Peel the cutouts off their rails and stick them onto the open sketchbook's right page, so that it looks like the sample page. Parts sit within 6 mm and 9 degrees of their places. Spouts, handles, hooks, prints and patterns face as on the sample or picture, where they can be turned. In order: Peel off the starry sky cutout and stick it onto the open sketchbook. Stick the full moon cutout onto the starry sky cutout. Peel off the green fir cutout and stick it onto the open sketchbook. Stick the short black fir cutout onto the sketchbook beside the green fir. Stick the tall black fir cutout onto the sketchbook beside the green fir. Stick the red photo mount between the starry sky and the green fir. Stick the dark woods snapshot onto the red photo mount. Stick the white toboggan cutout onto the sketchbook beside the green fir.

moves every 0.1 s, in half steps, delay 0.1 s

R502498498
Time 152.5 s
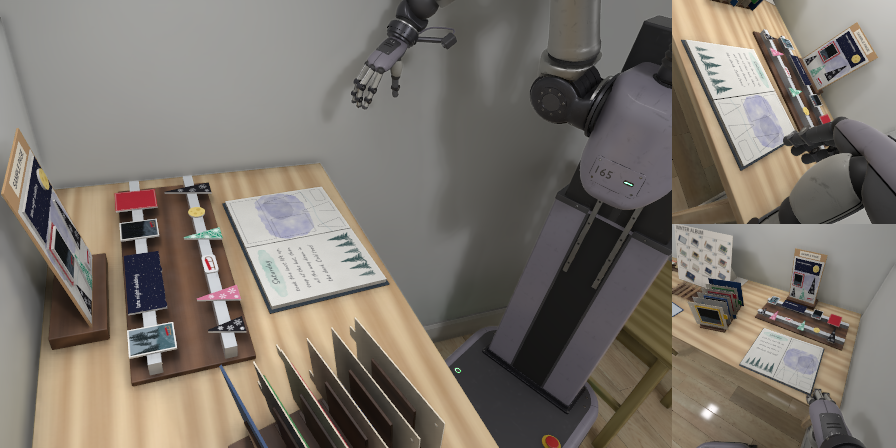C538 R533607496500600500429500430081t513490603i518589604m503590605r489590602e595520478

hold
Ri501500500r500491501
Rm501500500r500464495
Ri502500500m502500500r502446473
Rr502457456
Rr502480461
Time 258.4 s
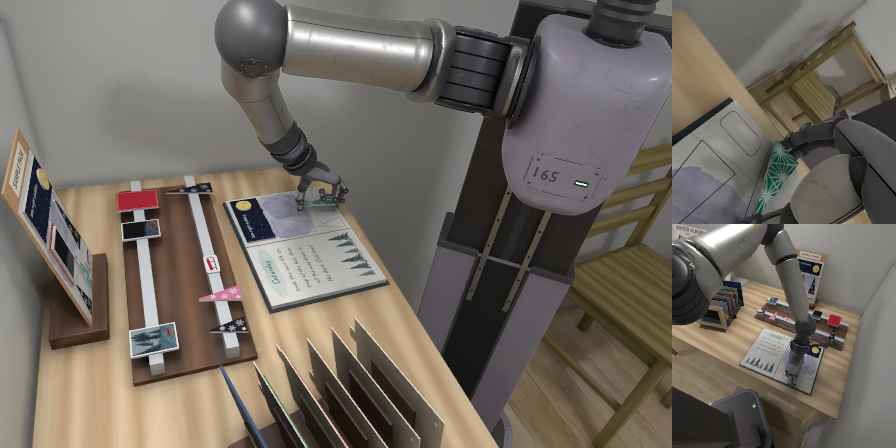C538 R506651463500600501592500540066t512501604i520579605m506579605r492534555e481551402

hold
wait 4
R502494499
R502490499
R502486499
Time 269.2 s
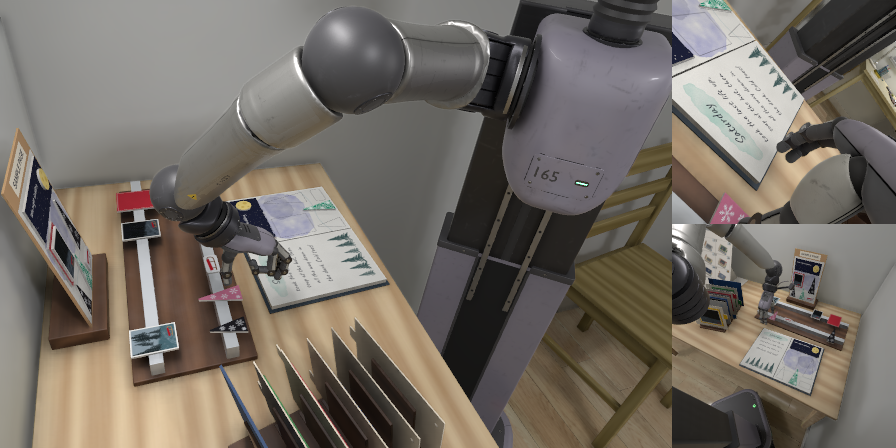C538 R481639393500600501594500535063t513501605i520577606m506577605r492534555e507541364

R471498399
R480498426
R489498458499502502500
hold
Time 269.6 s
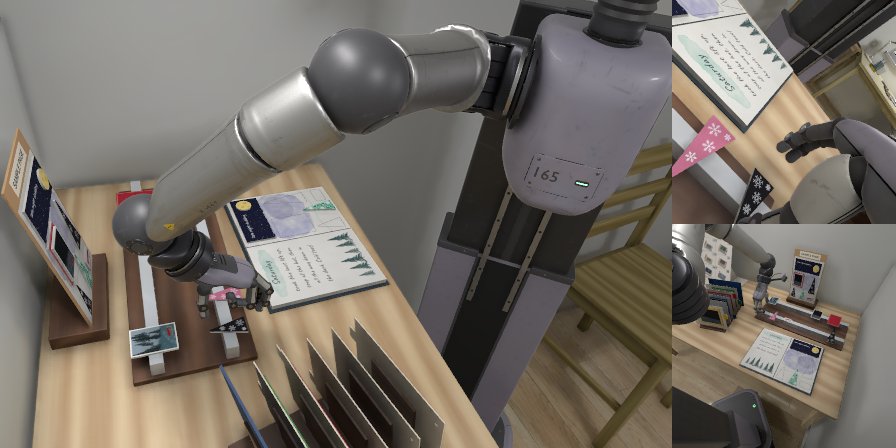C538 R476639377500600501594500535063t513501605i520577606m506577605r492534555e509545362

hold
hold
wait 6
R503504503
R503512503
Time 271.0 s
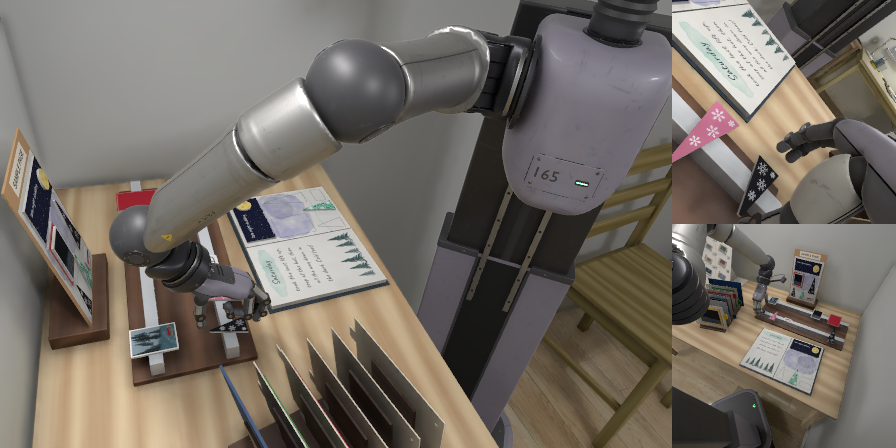C538 R476642376500600500594500534063t513501605i520577606m506577605r492534555e508548362

R502528501
R502520501
hold
hold
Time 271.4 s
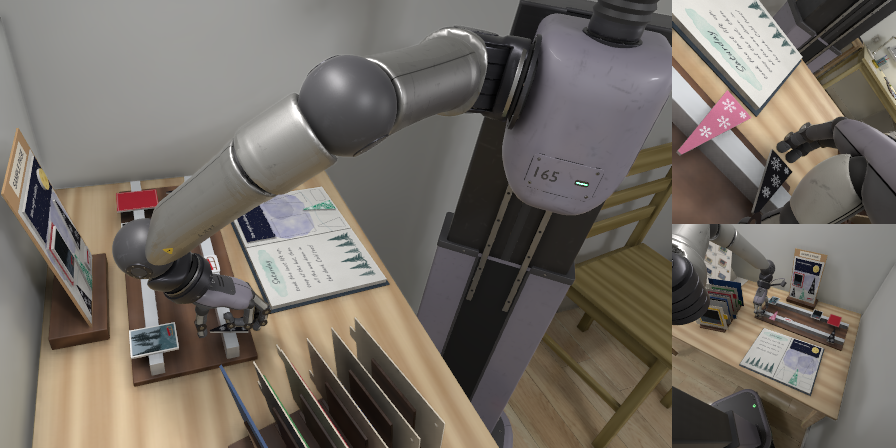C538 R476647376500600500594500534063t513501605i520577606m506577605r492534555e507551362

hold
hold
Rt500503500i500497500m500496500
Rt500509500i500496500m500495500
Rt500504500i500496500m500495500
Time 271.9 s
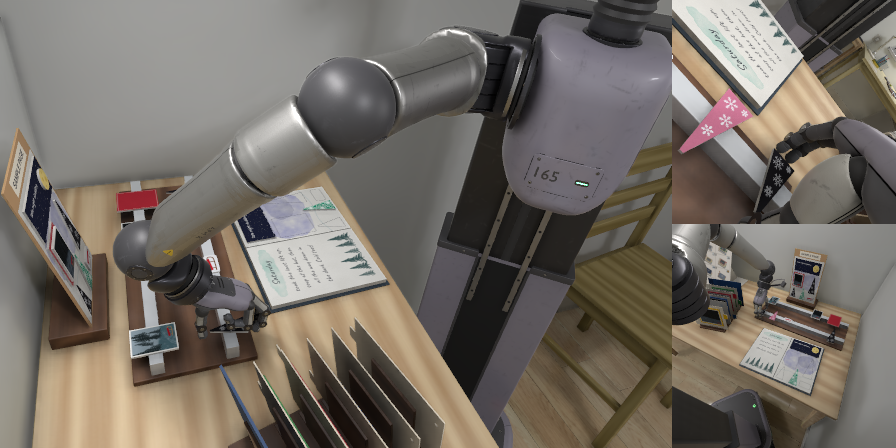C538 R476647376500600500594500534060t513503605i520575606m505575605r492534555e507552362

Rt500503500i500496500m500495500
Rt500498500i500496500m500496500
Ri500496500
Rt500503500i500500499
Rt500506500i500500499m500499500r500500498
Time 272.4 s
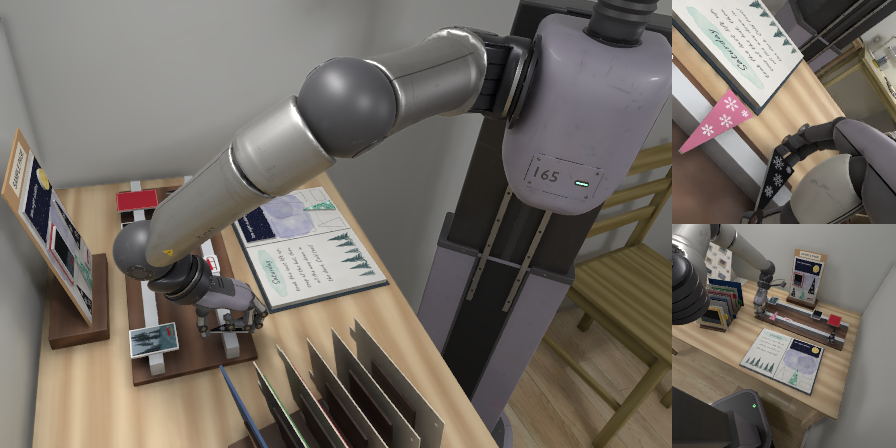C538 R476647376500600500594500534052t513505605i520569606m505569605r492534555e507552362

hold
Rt500505500i500499501m500498500r500500498
Rt500505500r500500498
Rt500504499i500498500m500497499r500500498
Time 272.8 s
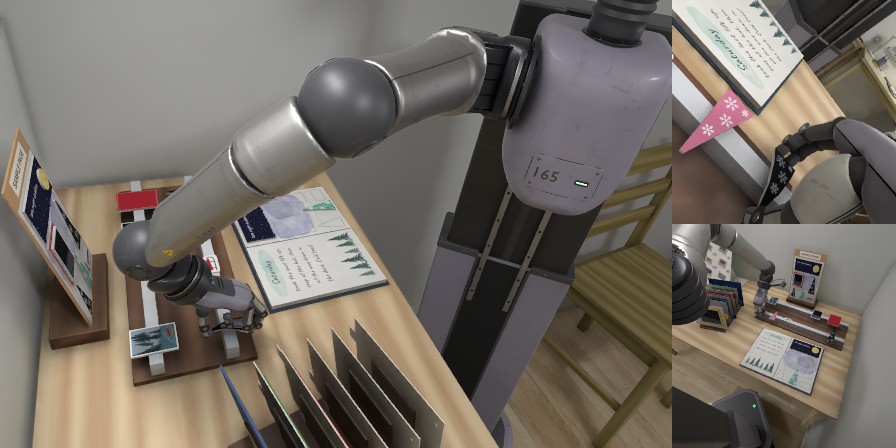C538 R476647376500600500594500534047t513510605i520570605m505568605r492534553e507552362

Rt500504500i500497500
Rm500497500
Ri500498500m500497500
hold
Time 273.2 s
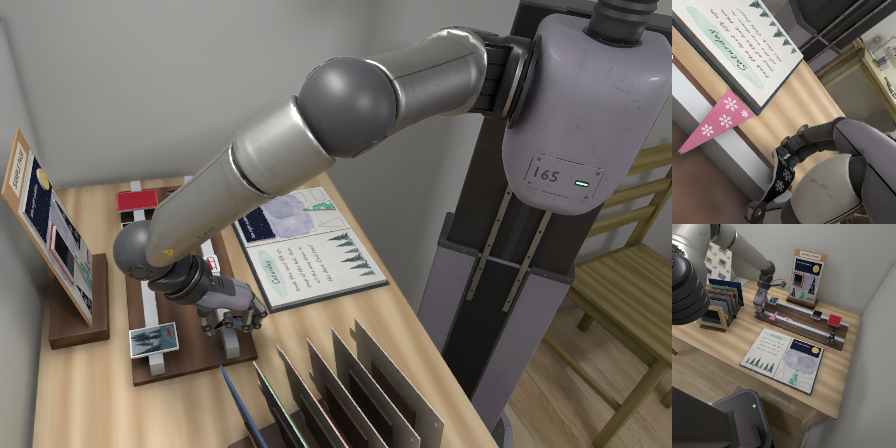C538 R476647376500600500594500534041t513513605i520567605m505566605r492534551e507552362

Ri500498500m500498500r500500501
Rm500498500
Rr500500502
hold
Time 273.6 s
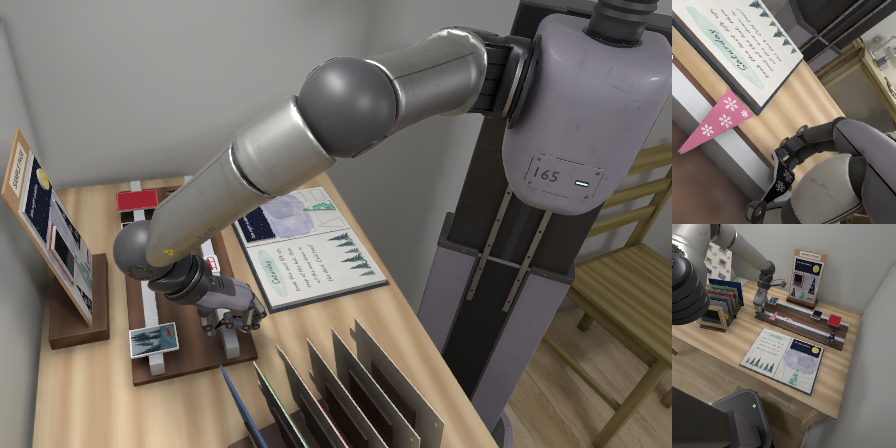C538 R476647376500600500594500534038t513513605i520565605m505564605r492534552e507552362

Ri500499500
Rm500499500r500500501
R502494501i500501500m500501500
R502490501t500498500i500503500m500503500r500500502
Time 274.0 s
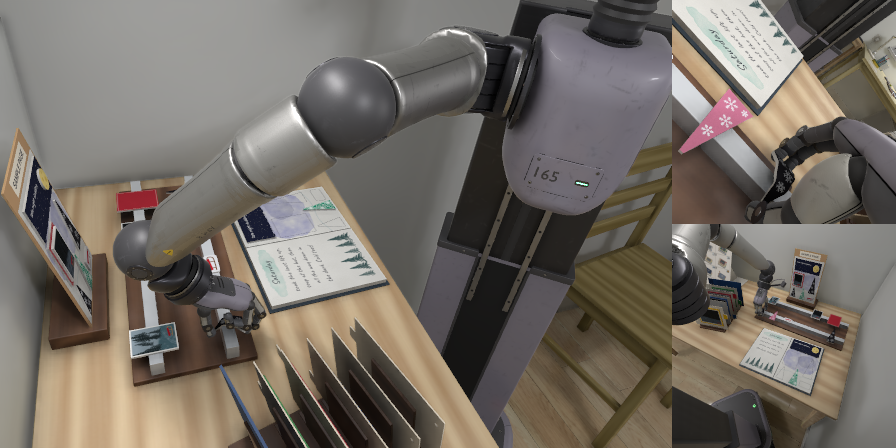C538 R476647376500600500594500534038t513513605i520564605m505563605r492534554e507552362

R502484501t500497500i500504500m500505500
R502478501
R502472501
R502468501
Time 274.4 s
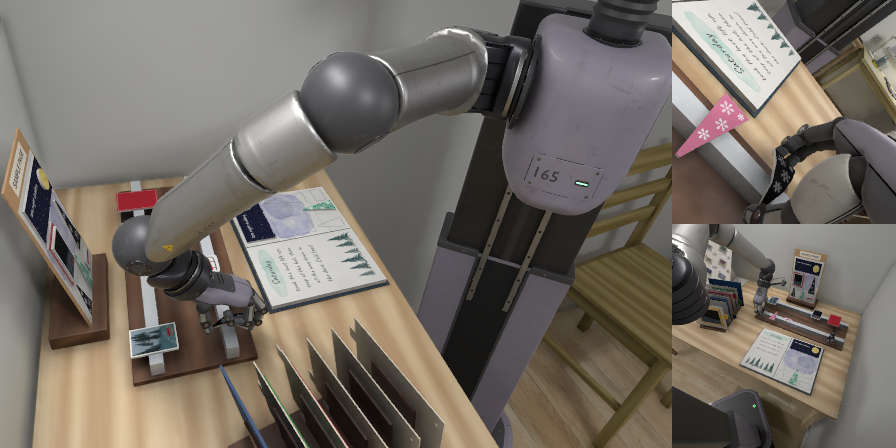C538 R476645376500600500594500534045t513511605i520568605m505568605r492534555e507550362

hold
R502484501
hold
R502496501
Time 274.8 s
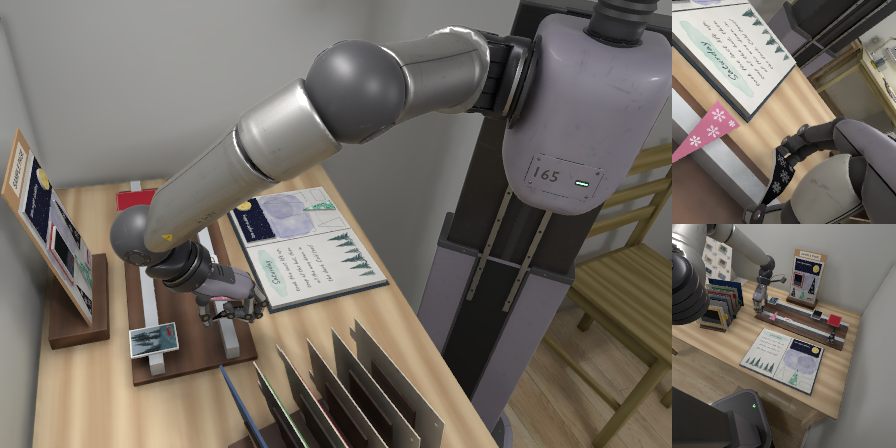C538 R476642376500600500594500534046t513510605i520568605m505568605r492534555e508548362

hold
hold
R512490518
R521484539500498500500e500472506
R537482572e500466508
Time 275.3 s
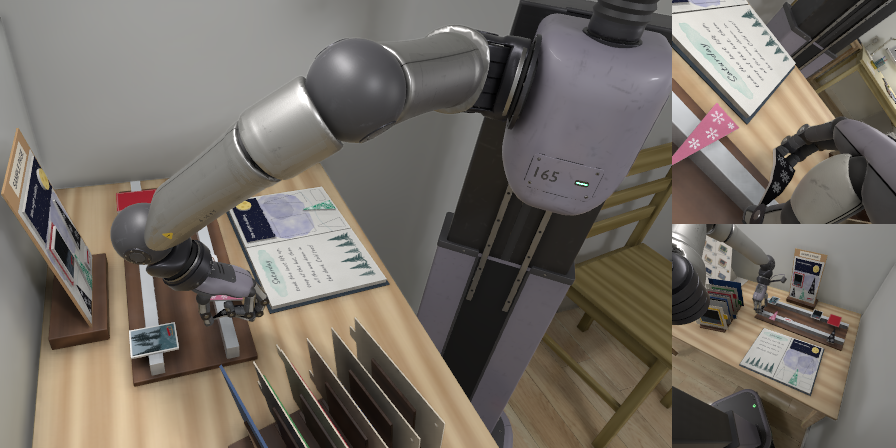C538 R476641377500600500594500534046t513510605i520568605m505568605r492534555e509547362

R552486599
R563492620501498498500
R568496630501496498500
R570498633
